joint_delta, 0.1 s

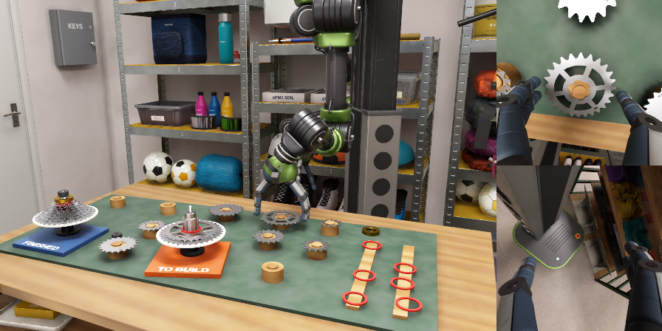R joints 2 -48 121 0 -100 -62, 91 -143 844, -4 57 -82, 63 65 42, 126, tips 0 -75 146, 12 74 147, -12 74 147. L joints 64 -12 121 40 -103 105, 274 459 950, -1 0 -100, 92 -39 -1, 114, tips 0 66 146, 12 -65 147, -12 -65 147. Torso joints 728. Base. Camera 427 1541 1352, -6 -97 -24, -100 7 -2

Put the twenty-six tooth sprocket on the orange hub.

R501500500500500499500i500500500m500500500 L500497489498511490500t500499500i500500500m500500500 B500500500
